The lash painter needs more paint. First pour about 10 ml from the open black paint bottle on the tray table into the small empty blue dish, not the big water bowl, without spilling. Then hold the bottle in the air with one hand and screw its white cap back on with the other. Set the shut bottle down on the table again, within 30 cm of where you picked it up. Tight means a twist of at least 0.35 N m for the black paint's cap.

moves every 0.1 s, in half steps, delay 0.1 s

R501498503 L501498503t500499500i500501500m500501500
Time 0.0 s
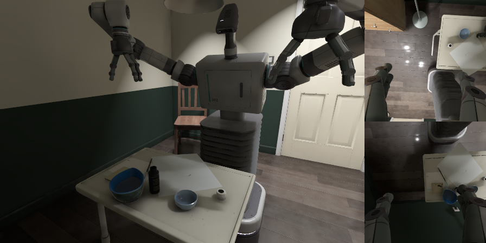C516 R441508442500600500587500450126t500425646i512574647m488574647e433470534 L572506360500600500413500550126t500575645i512426647m488426647e655470405

L504508506503502499500t500494500i500506500m500506500
L506526510506504496500t500488500i500512500m500512500
R502496501 L513550515512506495500t500488500i500512500m500512500
L516572521517510493500t500490500i500511500m500511500
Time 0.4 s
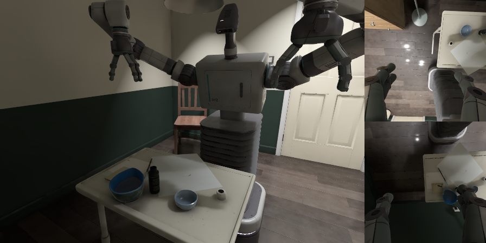C516 R441508442500600500587500450126t500425646i512574647m488574647e433470534 L572510362502600503414500552114t500566646i512435647m488435647e655471404

L515586523519512498500t500493500i500511500m500511500e506532487
L511596523517512506500t500495500i500511500m500511500e513534491
L502598519513510522500t500495500i500511500m500511500
L489584508506504541500t500494500i500511500m500511500
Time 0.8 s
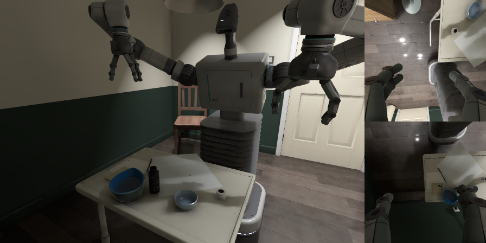C516 R441508441500600500587500450126t500425646i512574647m488574647e433470533 L575531367501599516420491559092t500557646i512448647m488448647e659478403

L479566501498498553500t500493500i500511500m500511500
L474550498492496556500t500492500i500511500m500511500
L462544499488498556500t500491500i500505500m500505500
L450544502484498555500t500491500i500505500m500505500
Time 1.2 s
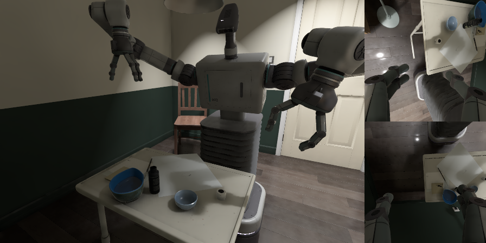C516 R441508442500600500587500450126t500425646i512574647m488574647e433470534 L569545366464592515428463559071t500549646i512461647m488461647e672492407

L433546509478500549500t500491500
L420546518470502543500t500491500i500503500m500503500
L412544525465504534500t500498499i500506499m500506499e490512488
L412538530463504526500t500488498i500512498m500512498e476504477
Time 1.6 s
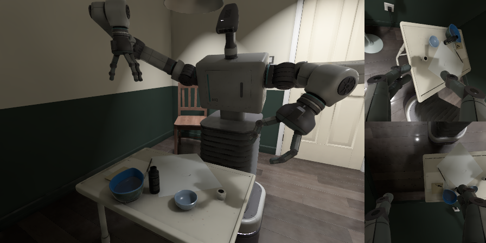C516 R441508441500600500587500450126t500425646i512574647m488574647e433470533 L553555368435576500444452568057t500538646i512464647m488464647e678500410

L416530530466504519500t500498500i500500499m500500499e462510468
R501498503 L420530532470506516500i500496500m500496500e460530464
L425524530470506516500i500494501m500494501e459548466
L427530531470504516500e450568466
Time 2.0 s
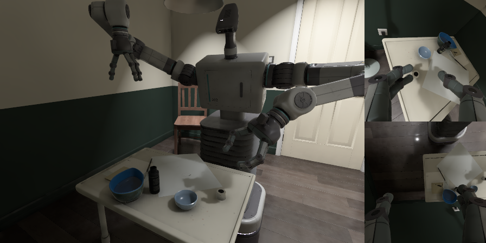C516 R441507442500600500587500450126t500425646i512574647m488574647e433470533 L535562374425565486453463580051t500535646i512467646m488467646e672503405

L424528527470504516500
L424528527470504516500
L426528528470506516500
L426528528470506516500
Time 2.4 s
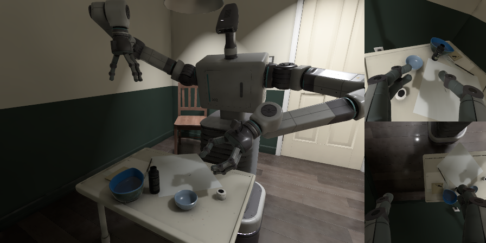C516 R441508442500600500587500450126t500425646i512574647m488574647e433470533 L518569380418552476459477588054t500536646i512465647m488465647e662519399

L426528528468504515500e440622508
L424530527468504515500e439638528
L435528523472504515500e446626540
L454518517479502512500e457596541
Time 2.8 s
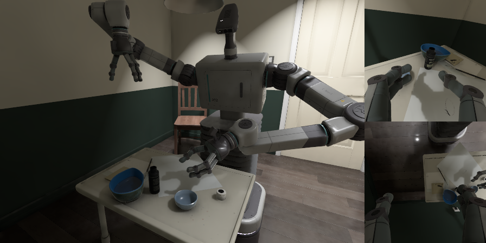C516 R441508442500600500587500450126t500425646i512574647m488574647e433470533 L501576385412536469465494593054t500536646i512465647m488465647e649543400

L472512511487502507500e471562530
L488504505494500504500
hold
hold
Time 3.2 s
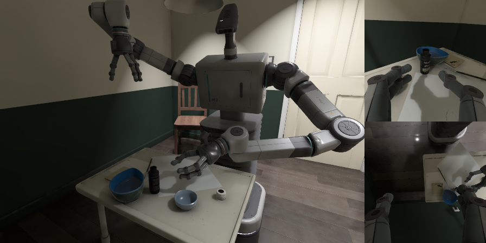C516 R441508442500600500587500450126t500425646i512574647m488574647e433470533 L496578387410529467465500594054t500536646i512465647m488465647e643557407

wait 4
L503494504
hold
hold
L502496501
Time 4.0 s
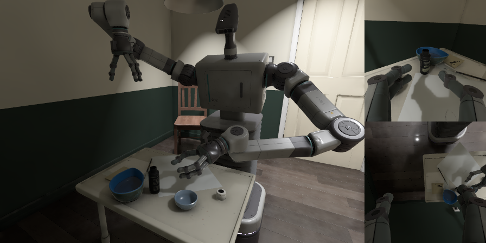C516 R441508442500600500587500450126t500425646i512574647m488574647e433470533 L496578387410529467465500594054t500536646i512465647m488465647e643557407

hold
L500496500
L487502496e482512505
L472510488e468526511
L460516482500502500500e454536515
L453516479e445540520
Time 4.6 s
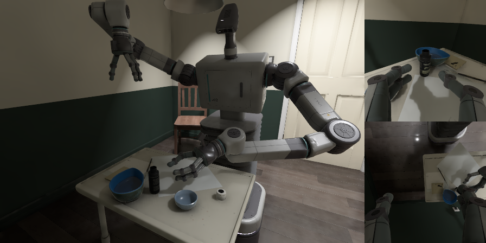C516 R441508442500600500587500450126t500425646i512574647m488574647e433470534 L491580385410529467466500594054t500536646i512465647m488465647e640560408

L450512480e443538521
L451506482e441532520
L458504486e449520513
L470500489e461506503
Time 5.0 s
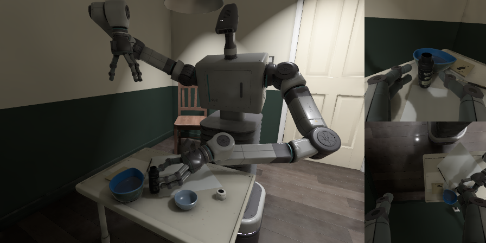C516 R441508442500600500587500450126t500425646i512574647m488574647e433470533 L480583381410529468466500594054t500536646i512465647m488465647e628568412

L483498494
hold
hold
hold
hold
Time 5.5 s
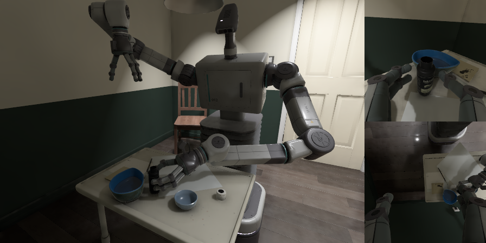C516 R441508442500600500587500450126t500425646i512574647m488574647e433470534 L477583380410529468466500594054t500536646i512465647m488465647e623569413

L504496500t500495500i500505500m500505500
L506496501
L506496501t500494500i500505500m500505500
Lt500494500i500505500m500505500
Lt500494500i500505500m500505500
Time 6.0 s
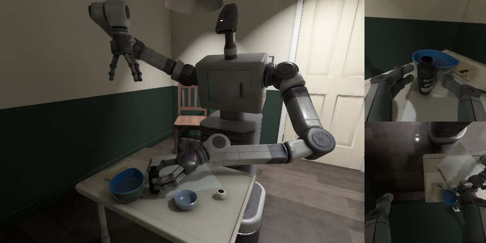C516 R441508442500600500587500450126t500425646i512574647m488574647e433470534 L477583380410529468466500594044t500530646i512470647m488470647e624569413

Lt500494500i500505500m500505500
Lt500494500i500505500m500505500
Lt500494500i500505500m500505500
Lt500494500i500505500m500505500
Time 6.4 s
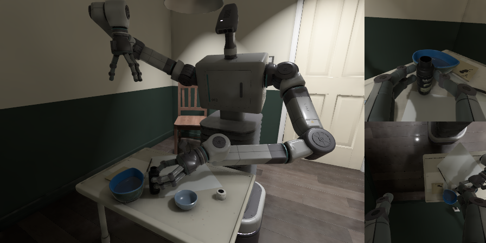C516 R441508442500600500587500450126t500425646i512574647m488574647e433470534 L477583380410529468466500594031t500523646i512475647m488475647e624569413

Lt500498499i500501500m500501500
Lt500494498i500504499m500504499
Lt500489496i500507498m500507498
Lt500487495i500510497m500510497
hold
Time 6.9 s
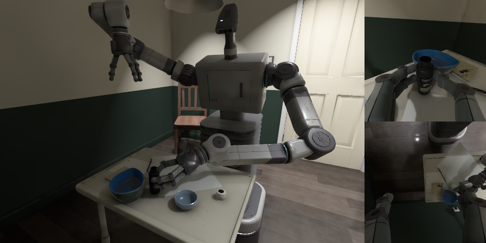C516 R441508442500600500587500450126t500425646i512574647m488574647e433470534 L477583380410529468466500594028t500521646i512476647m488477647e624569413

L502494501t500488496i500511497m500511497
L504478502
L504460500
L519446489496500498500
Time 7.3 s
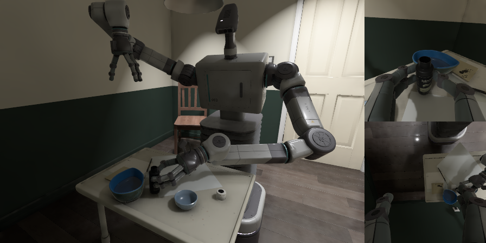C516 R441508442500600500587500450126t500425646i512574647m488574647e433470533 L477581380410529468466500594027t500521645i512477647m488477647e624568412

L537442476494498495500e527450460
L557458461490498488500
L570482454487498487500
L574492450487498487500
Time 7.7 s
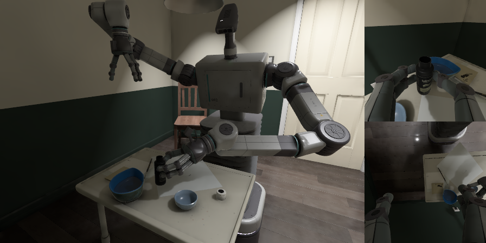C516 R441508442500600500587500450126t500425646i512574647m488574647e433470534 L484571374412532465465506594027t500521645i512477647m488477647e631559405

L578492447487498487500e558450482
L578490447485498486500e555446483
L573494451484498483500e548452488
L557500461479498479500e529460490
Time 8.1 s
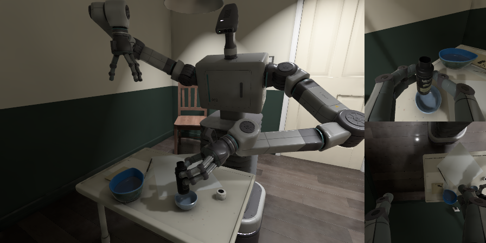C516 R441508442500600500587500450126t500425646i512574647m488574647e433470534 L501570363416537460465520592027t500521645i512477647m488477647e644548401

L539504475475498474500
L518506491474500471500
L504510502472500471500
L496512507473500473500
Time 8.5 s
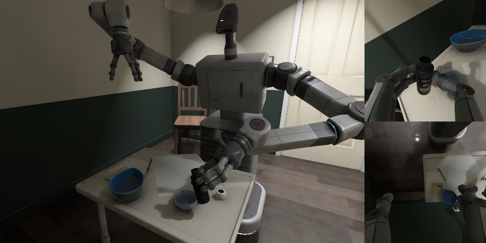C516 R441508442500600500587500450126t500425646i512574647m488574647e433470534 L510572356424544452470542586027t500521645i512477647m488477647e649541399

L493512510473500473500
L494510508475498474500e464494487
L493508510477500475500
L496506507483500480500
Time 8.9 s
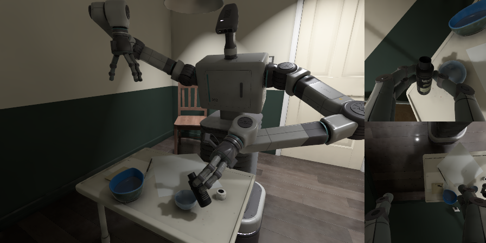C516 R441508442500600500587500450126t500425646i512574647m488574647e433470534 L509575358433548443480563575027t500521645i512477647m488477647e643541397

L497506505488500488500
L499500502494500495500
hold
L502496501
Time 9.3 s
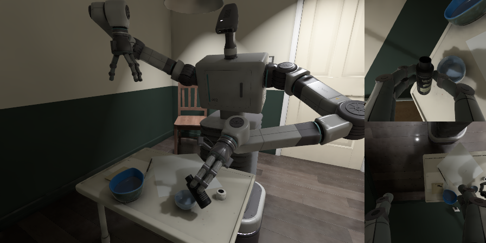C516 R441508442500600500587500450126t500425646i512574647m488574647e433470534 L508577358438549438488572569027t500521645i512477647m488477647e639540396

hold
hold
hold
hold
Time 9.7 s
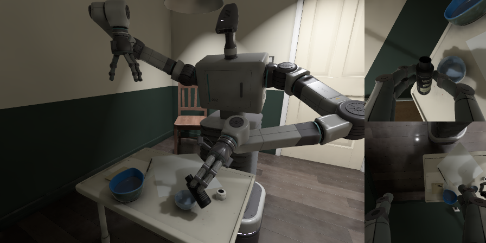C516 R441508442500600500587500450126t500425646i512574647m488574647e433470534 L508577358438549438488572569027t500521645i512477647m488477647e639540396

L504500502495498493500
L504504500489498486500
L503504499485498481500
L504506500481496479500
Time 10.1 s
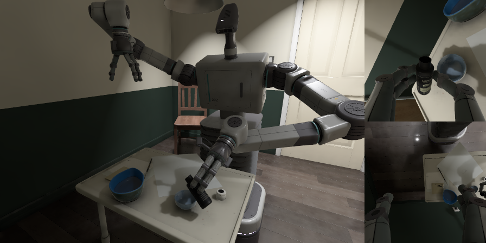C516 R441508442500600500587500450126t500425646i512574647m488574647e433470534 L508578358441549436491575566027t500521645i512477647m488477647e638540396

L503504504479498479500e470496492
L504502502480498477500
L502498501480498477500
L502496501479498479500
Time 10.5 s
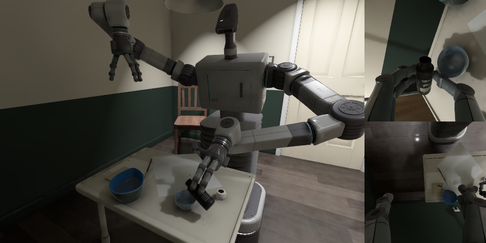C516 R441508442500600500587500450126t500425646i512574647m488574647e433470533 L509579358451548428503584554027t500521645i512477647m488477647e632540394

L502494501482500482500
L502494501485500486500
L501496503491500491500
hold
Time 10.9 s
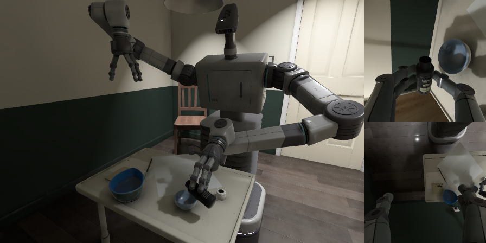C516 R441508442500600500587500450126t500425646i512574647m488574647e433470534 L509579358457544421515590542027t500521645i512477647m488477647e628540394

hold
hold
hold
L502494501497500496500
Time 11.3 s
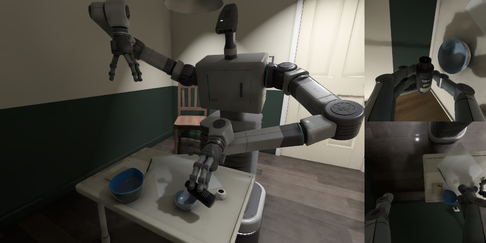C516 R441508442500600500587500450126t500425646i512574647m488574647e433470534 L509579358458544420516590541027t500521645i512477647m488477647e627540394

L504492502494500495500
L503492504492500494500e488492496
L501492503493500492500
hold
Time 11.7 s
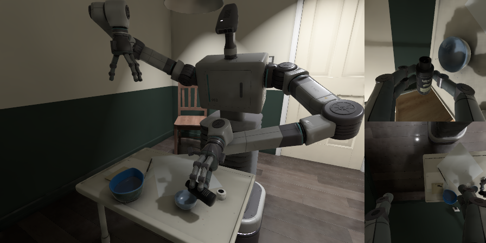C516 R441508442500600500587500450126t500425646i512574647m488574647e433470534 L509578358460542419519591538027t500521645i512477647m488477647e626539393

hold
hold
L501496503
L500496504496500496500
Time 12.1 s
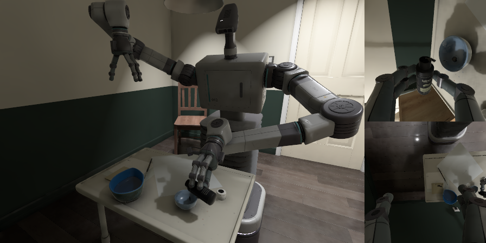C516 R441508442500600500587500450126t500425646i512574647m488574647e433470534 L509578358461542418522591536027t500521645i512477647m488477647e625538393

L500494504491500491500
hold
L502496501
hold
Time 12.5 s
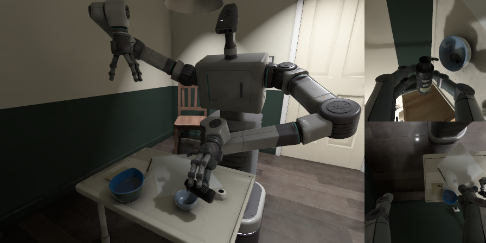C516 R441508442500600500587500450126t500425646i512574647m488574647e433470534 L509577359462540417525591533027t500521645i512477647m488477647e624538393

hold
hold
L502496501496500498500
L502496501494500495500
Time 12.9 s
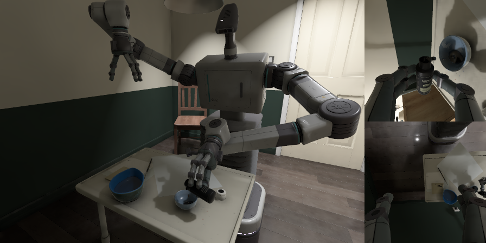C516 R441508442500600500587500450126t500425646i512574647m488574647e433470534 L509577359462540417525591533027t500521645i512477647m488477647e624538393

L502496501
hold
hold
hold
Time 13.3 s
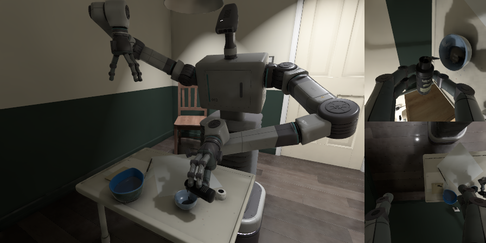C516 R441508442500600500587500450126t500425646i512574647m488574647e433470534 L509577358463539415527591530027t500521645i512477647m488477647e623538393

hold
hold
L502494501496500496500
L502492501493500492500
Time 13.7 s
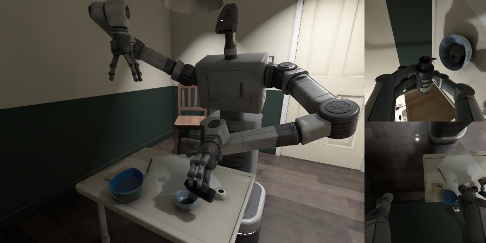C516 R441508442500600500587500450126t500425646i512574647m488574647e433470534 L509577358463539415527591530027t500521645i512477647m488477647e623538393

L501492503
hold
hold
hold
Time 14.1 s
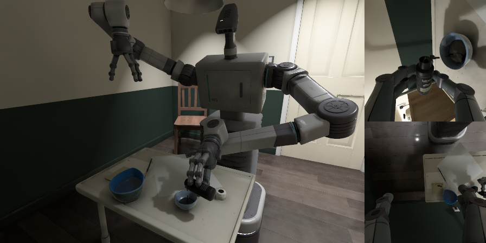C516 R441508442500600500587500450126t500425646i512574647m488574647e433470534 L508576359465538414531591527027t500521645i512477647m488477647e622538393

hold
L504502500509500509500
L504506500517500520500e519502503
L504506500522500524500
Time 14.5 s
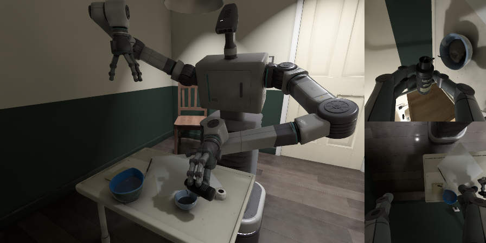C516 R440508442500600500587500450126t500425646i512574647m488574647e433470534 L509577358464539415528591530027t500521645i512477647m488477647e623538393

L504506497523500525500
L503506499525502526500
L503502499523502525500
L504498500523500525500e525502504
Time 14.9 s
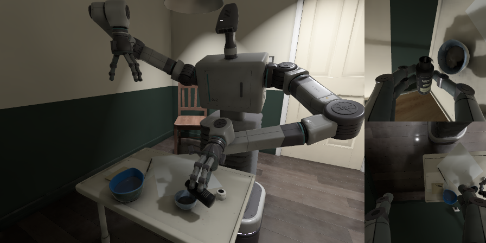C516 R441508442500600500587500450126t500425646i512574647m488574647e433470534 L509579358456546423512588545026t500521645i512477647m488477647e629540394

L504494502522500524500
L502492501519500521500
L502492501514500516500
L502492501509500509500
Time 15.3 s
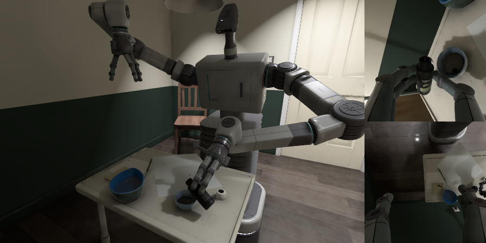C516 R441508442500600500587500450126t500425646i512574647m488574647e433470534 L509579358448549431497580559026t500521645i512477647m488477647e635540395

L502496501
hold
hold
hold
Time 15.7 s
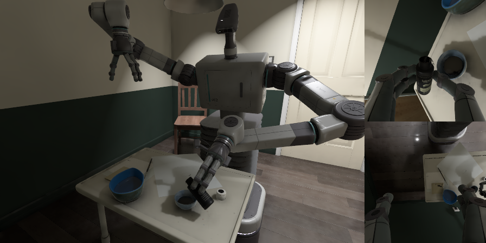C516 R441508442500600500587500450126t500425646i512574647m488574647e433470534 L509578358446550433494578563026t500521645i512477647m488477647e636540395

hold
hold
hold
hold
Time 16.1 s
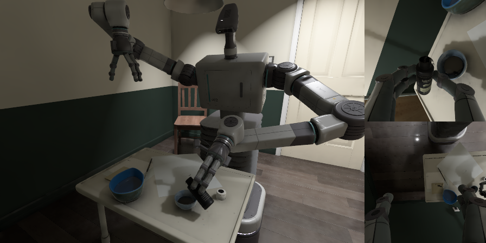C516 R441508442500600500587500450126t500425646i512574647m488574647e433470534 L509578358446550433494578563026t500521645i512477647m488477647e636540395

hold
hold
hold
hold
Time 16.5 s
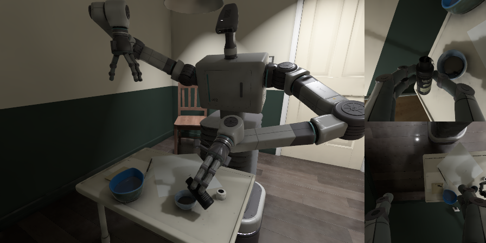C516 R441508442500600500587500450126t500425646i512574647m488574647e433470534 L509578358446550433494578563026t500521645i512477647m488477647e636540395

hold
hold
hold
hold
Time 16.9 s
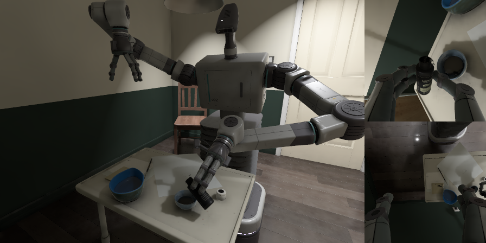C516 R441508442500600500587500450126t500425646i512574647m488574647e433470534 L509578358446550433494578563026t500521645i512477647m488477647e636540395

hold
hold
hold
hold
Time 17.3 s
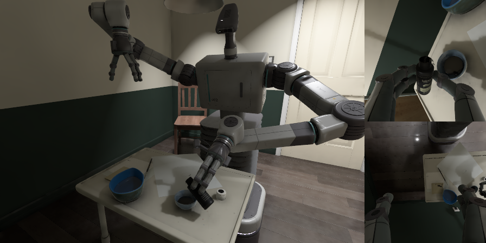C516 R441508442500600500587500450126t500425646i512574647m488574647e433470534 L509578358446550433494578563026t500521645i512477647m488477647e636540395

hold
hold
hold
R502500501496492504500t500502500i500498500m500498500 L501496503501500503500
